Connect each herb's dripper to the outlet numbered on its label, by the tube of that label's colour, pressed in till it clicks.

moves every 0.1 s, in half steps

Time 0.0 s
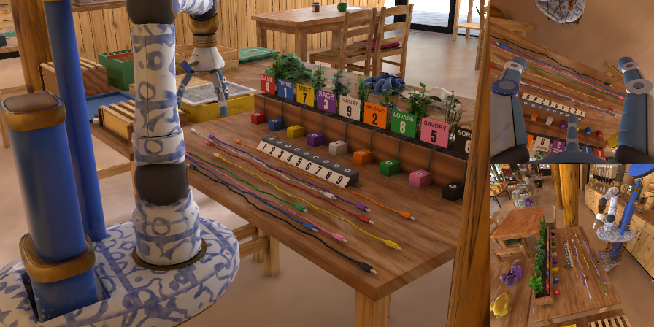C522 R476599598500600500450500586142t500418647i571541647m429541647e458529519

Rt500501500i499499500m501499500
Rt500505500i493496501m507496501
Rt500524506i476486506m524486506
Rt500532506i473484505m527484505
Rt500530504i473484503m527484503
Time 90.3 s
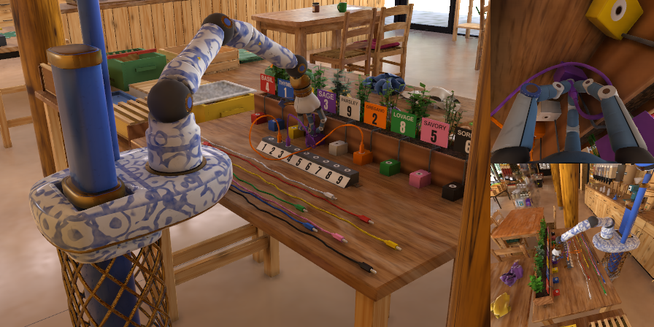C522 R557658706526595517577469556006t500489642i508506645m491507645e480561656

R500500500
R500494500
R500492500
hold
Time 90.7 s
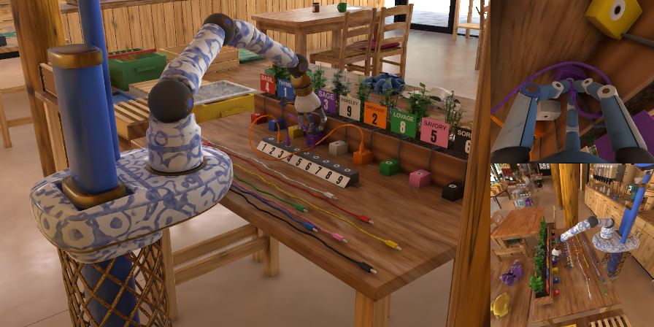C522 R557657706525595516577470557006t500488643i508505645m491506645e480561656

hold
Rt500523485i468481469m533481469
Rt500504496i488493489m513492488
Rt500481503i516509501m485508501
Rt500473504i527516502m475515502
Rt500471503i530518502m472517502
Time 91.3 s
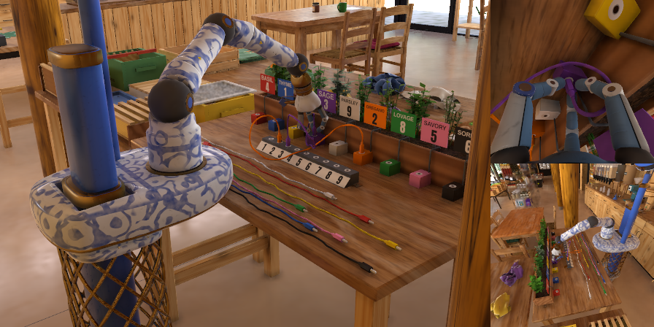C522 R557657706525595516577470557030t500473645i518510645m481510645e480561656

Rt500485501m482511501
Rt500496500m493504500
Rt500502500i505503500
Rm501500500
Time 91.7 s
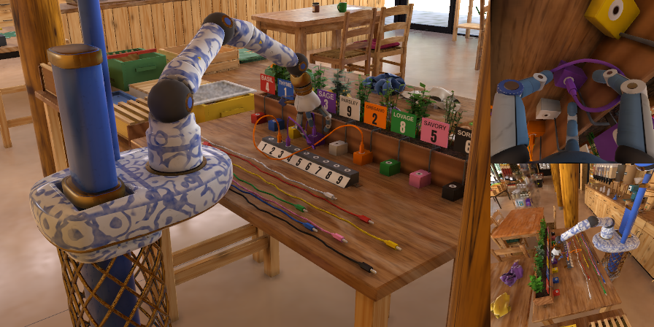C522 R557657706525595516577470557068t500458647i538522646m464521646e480561656

hold
R496488498i501501501
R493466495498500504500i500500501
R484444487495500510500i499500501
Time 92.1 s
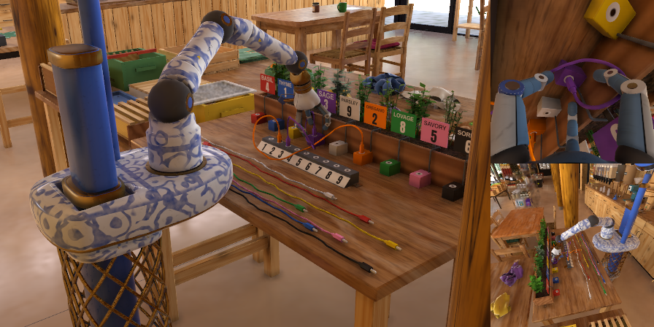C522 R556654705524596516577471557068t500459647i539522647m465521646e479558655

R472428479489500515500i498499500
R460414471486500520500i498499500e483462486
R454400468483500523500i498499500
R460394463484496521500i498499500
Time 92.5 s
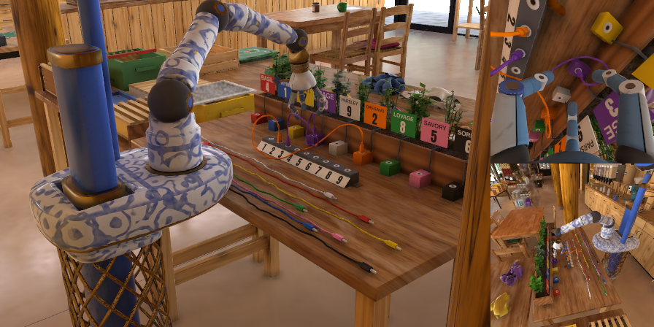C522 R550639701514599509579483558067t500459647i537521647m465521646e476550651

R475390456487492516500
R491400437491482511500
R505422414494470505500
R513448399495460504500
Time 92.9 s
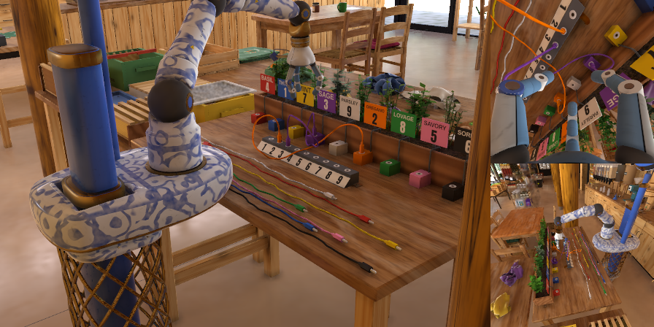C522 R545618689504600503574495567066t500459647i536521647m465521646e475537642

R517474393497454503500
R518494395496450501500e504460452
R516506399496450501500e506468458
R515512400496450501500e512472458
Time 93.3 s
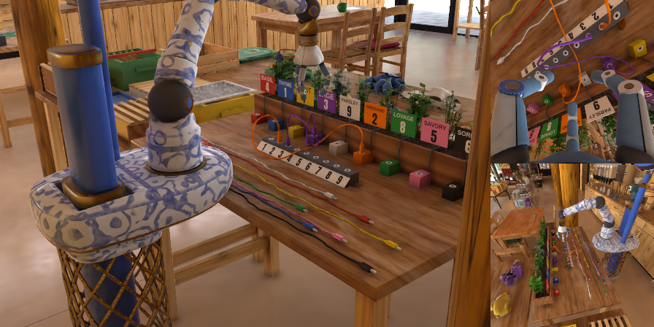C522 R548613665502600502544497590066t500459647i536521647m465521646e476528631

R516514399496450501500e513474457
R516514402496450501500
R514512403496452501500
R514512403497452500500
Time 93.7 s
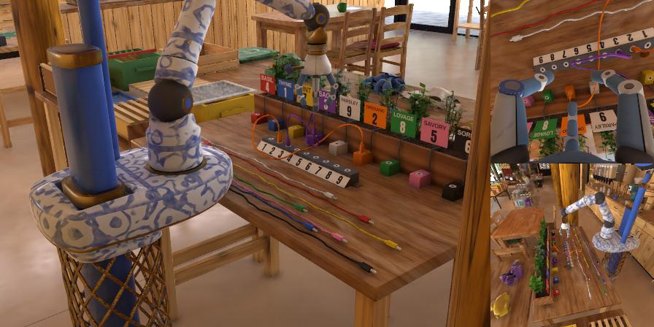C522 R551616644501600500509499600066t500459647i536521647m465521646e479523621

R514512403497450500500
R516516402496450501500
R516518405494450500500
R514534406496452498500
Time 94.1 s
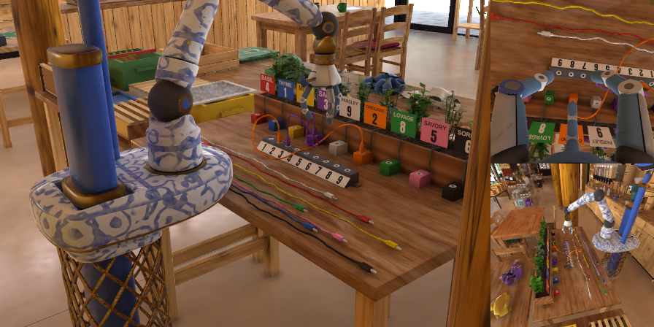C522 R554620624500600499473501596066t500459647i536521647m465521646e483520613

R514556409497454497500e531508481
R513582423497462500500
R510602441497472500500
R507606459499480498500
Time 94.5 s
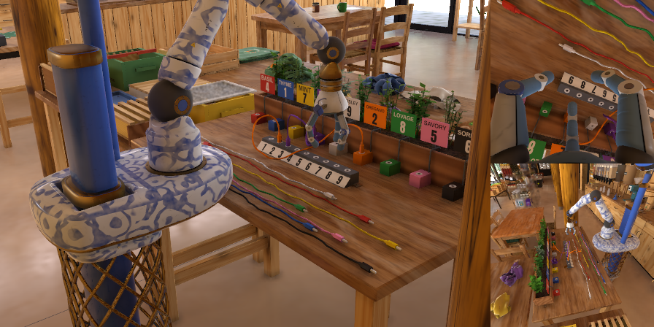C522 R557636607501600498447502585066t500459647i536521647m465521646e492523610

R502598469499486498500
R502580477499490498500
R501562483499492498500
R501540489
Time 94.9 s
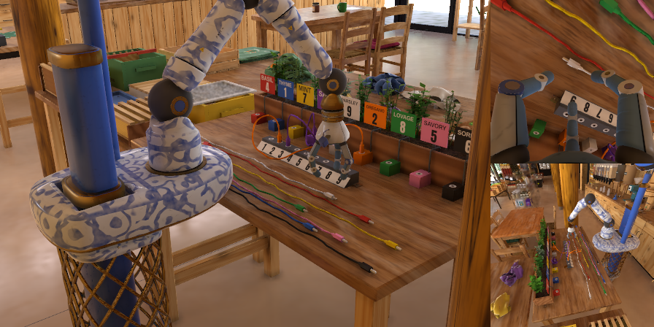C522 R557654602502600497440503580066t500459647i536521647m465521646e502531610

R500518494
hold
hold
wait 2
Rt500510500i487492501m512493501
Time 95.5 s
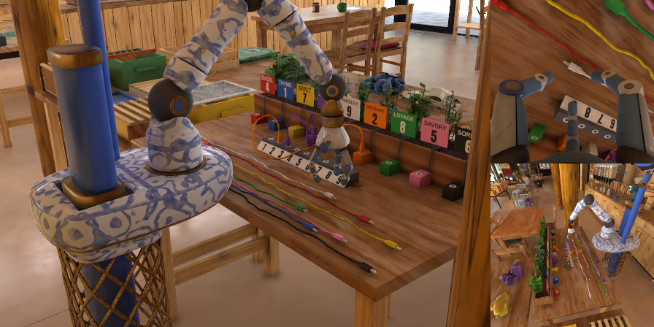C522 R558656601502600497440504580066t500459647i536521647m465521646e504532609

hold
Ri487492500m512492501
Ri489494499m512493499
Rt500501500
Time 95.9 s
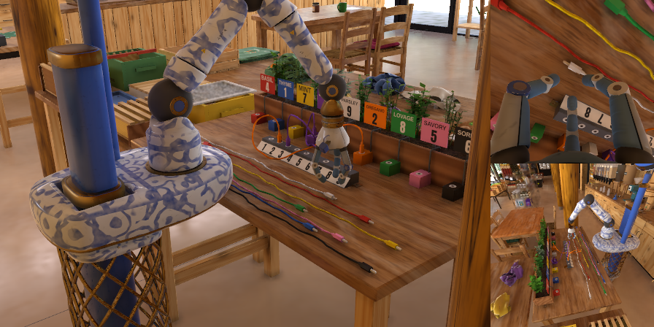C522 R558656601502600497440504580038t500469647i522512648m478513648e504532609

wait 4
Ri498499500
hold
hold
hold
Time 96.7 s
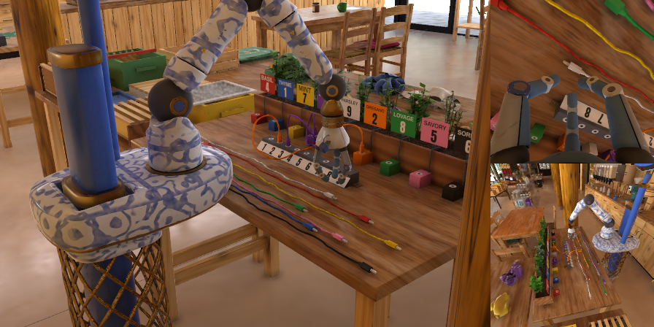C522 R558656601502600497440504580029t500470647i515509647m484510646e504532609

hold
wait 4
R495514497e505506506
R488530492500502500500e511512504
R484538490e516514500
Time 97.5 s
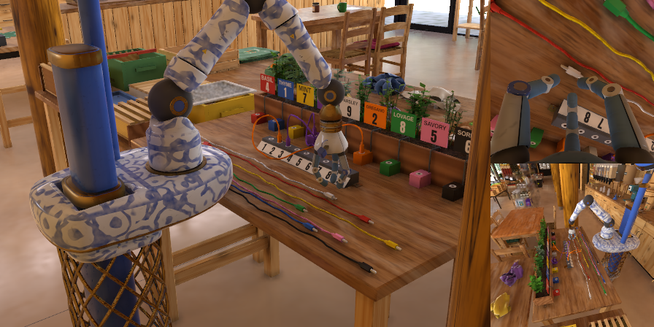C522 R556660600502600497440504580029t500470647i515509647m484510646e505533610

R485536492500504500500e516514497
R490528495e514512498
R496522498e513512500
R499516498e510508499
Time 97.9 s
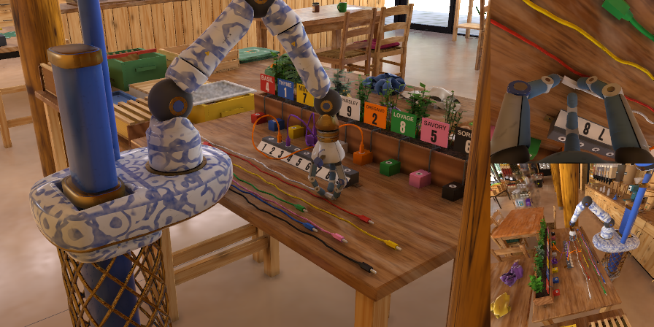C522 R554666599502600497441504581029t500470647i515509647m484510646e508536610

R500512500e507508499
R500510500e506506500
R500508500e506506500
R500506500t500501500
Rt500501500
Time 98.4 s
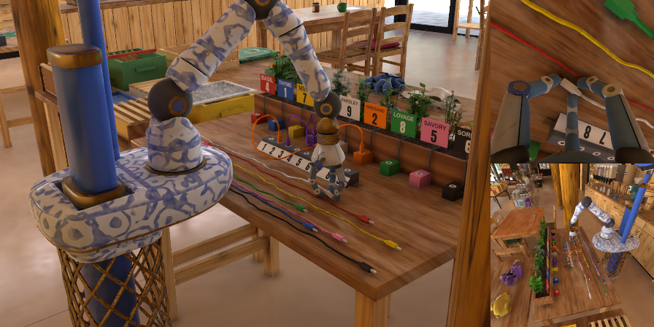C522 R554668599502600497442504581028t500470646i515509647m484510646e509537610

Rt500502500
hold
Rt500501501i497498500m503498501
Rt500501501
Rm503498500
Rt500501500m503498499
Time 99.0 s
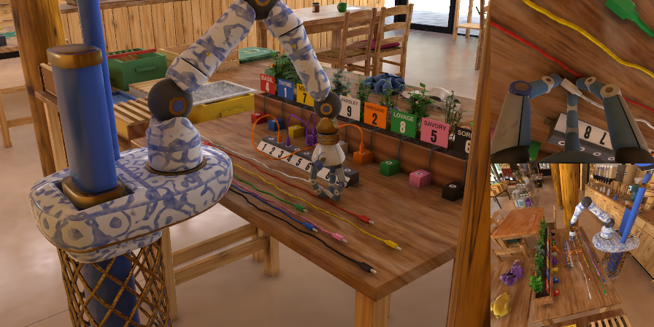C522 R555668599503600496442504581024t500471647i513508647m487508647e509537610

Ri497497499m504498499
Rt500499499i496496498m502499499
Ri495496498m503498499
Ri495496498m504498499
Ri494497497
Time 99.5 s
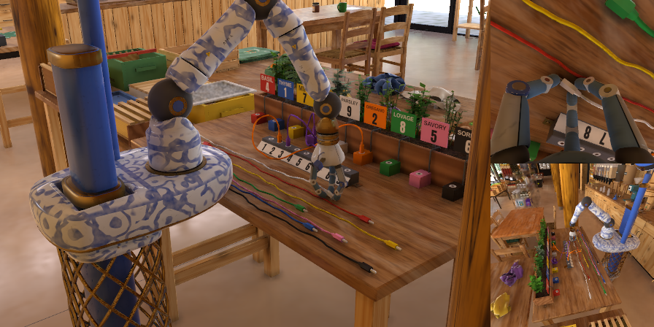C522 R554668599502600497441504581023t500470646i512506647m487507647e509537610

Rt500501501i494498497m505498498
hold
hold
R497504503488500492500i501501500
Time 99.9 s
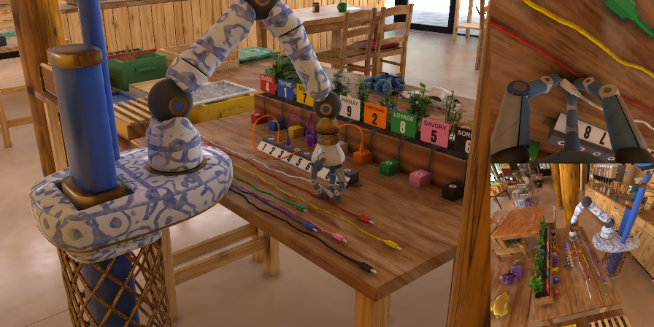C522 R555668599503600497441504581022t500470646i511506646m488506647e509537610

R495502504477500483500i501502501m503499499
R494500505472500479500i502503501
R494500505469500479500t500501500i501504501
R495500504468500478500i501505502
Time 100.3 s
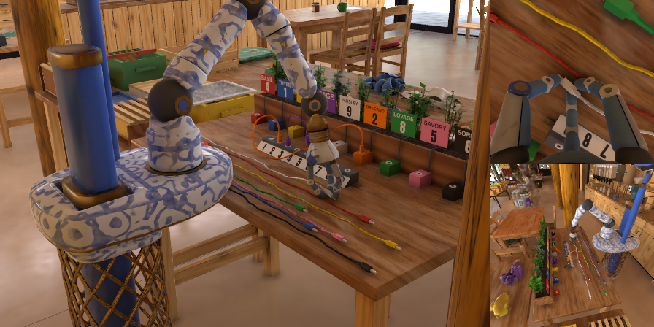C522 R554668600515596478444527578021t500470647i512507646m489505646e501539626

R497498505468500478500t500499500
R497498505469500476500t500499500m502500499
R497500505469498476500i501502501
R497500505468498478500m502500499
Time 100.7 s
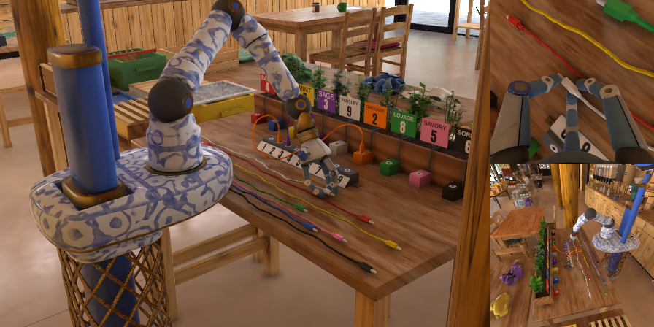C522 R553667600530586458450551569022t500470647i511509647m489505646e486551648

R498500504466500476500
R497500505468500475500i500501501m502501500
R497500505469500476500e400628562
R498500504469500476500i500503501m501500500
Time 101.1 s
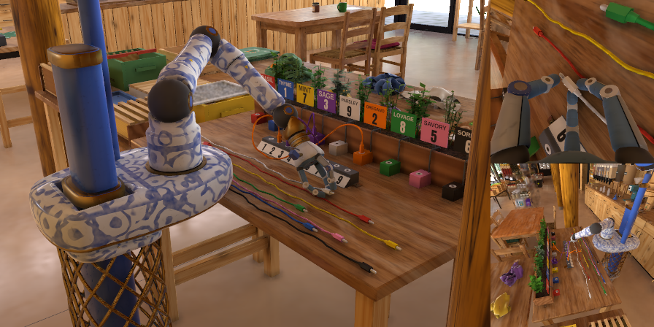C522 R553666601541571443458571557022t500470647i512510648m490506646e467574664

R498500504470500478500i500504501
R498500504481500484500
Ri500503501
hold
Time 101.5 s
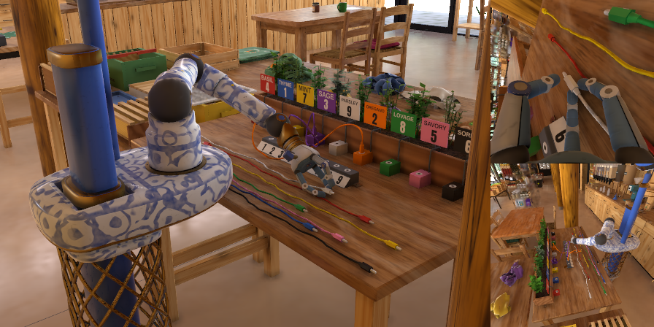C522 R553666601549555432468584544023t500470647i513511649m490506646e455591667

hold
hold
Rt500505500i492492497m504497500
hold
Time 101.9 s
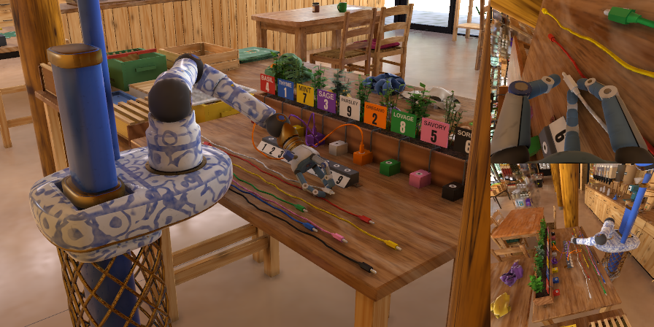C522 R553666601549555432468584544021t500471647i512510649m491506646e455591667

Rt500505500i496495498m499500500
Rt500505500m499501500
Rt500506500
Rt500512495i484490490m516491491
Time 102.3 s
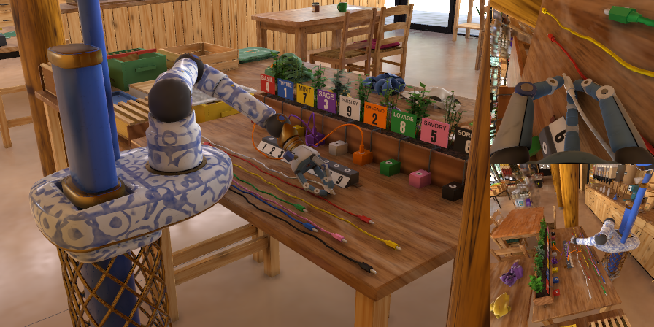C522 R553666601549555432468584544013t500478647i508506647m491505647e455591667

Rt500520489i473483478m527484479
Rt500523486i469481472m531482473
R502496499i472483475m529485476
R502492499501500502500t500522488i471483475m529487477
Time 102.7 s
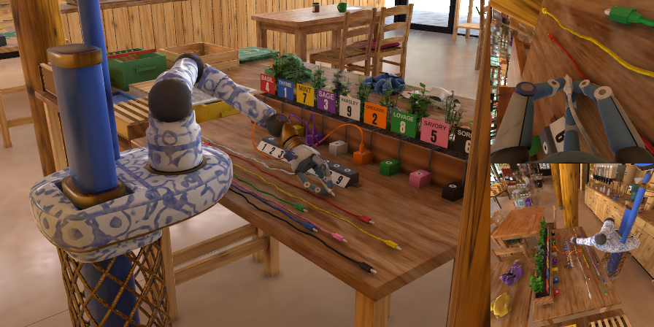C522 R553666601549555432468584544004t500480645i505503645m495501645e455591667

R500484500507500505500m529488477
R500474500513500510500
R502464499519500516500
R502456496523500517500
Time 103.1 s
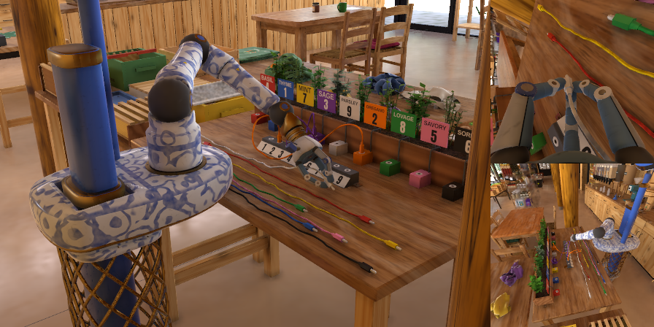C522 R553661601545563437463577551004t500480645i505503645m495501645e461577665

R500454497523500517500t500523487i469482472m531487474
R502454499520500514500t500521488i471483474m529488476
R502466499515500511500
R502484499
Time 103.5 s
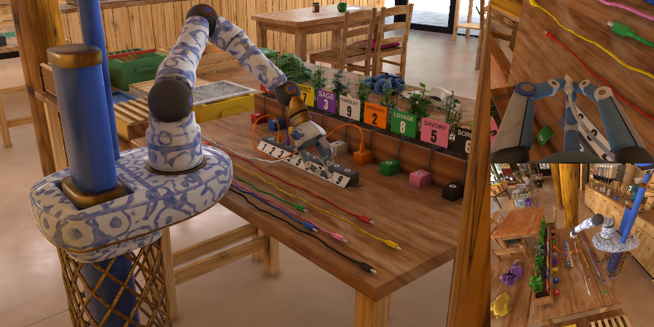C522 R553652601538577448455564562004t500480645i505503645m495501645e469554656

hold
Rt500521489m530489476
hold
hold
Rm529485475
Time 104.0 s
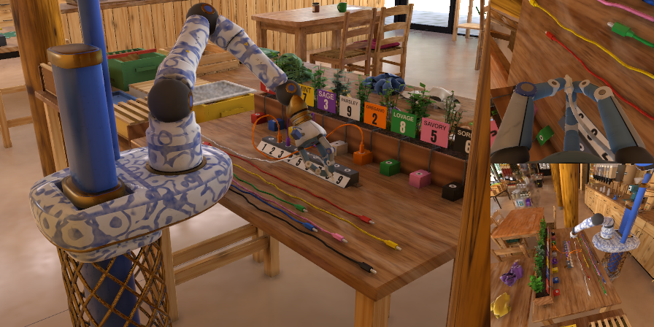C522 R553652601538577448455564562004t500481645i505503645m495501645e469554656

hold
hold
hold
hold
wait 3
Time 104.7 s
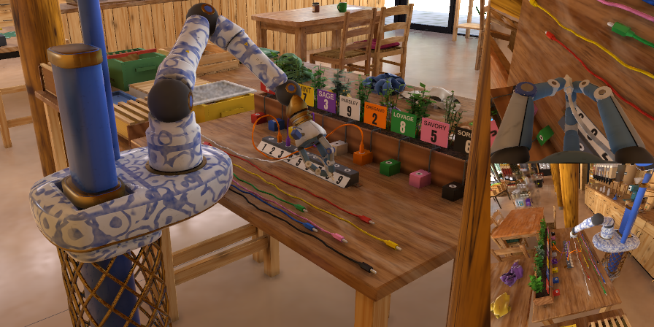C522 R553652601538577448455564562004t500480645i505503645m495500645e469554656

R503478503504496502500
R505456506508492506500e495450470
R507436508511490509500i471483475m530486474e495430454
R510422512515488511500e495416439
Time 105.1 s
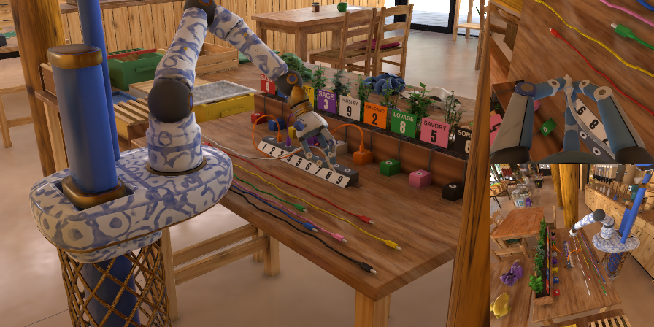C522 R554644602537581454450559563004t500480645i505503645m495500645e468544650

R516414518517484514500e498408420
R520412523520480517500t500522488i470483472m532485471e504412410
R526424528521478516500t500526485i467481467m535484466
R529440531523476517500t500528483i464479463m537482461
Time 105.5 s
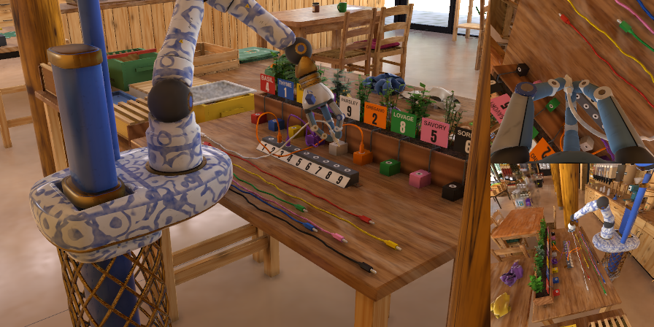C522 R558627608533590471436544563004t500480645i505503645m495500645e469526632

R530454532521476519500t500530481i463479460m538482458
R531462534523476520500
R533470535523476520500t500527484i465480464m536483462
R536474535523476520500t500528483i464480463m537483461
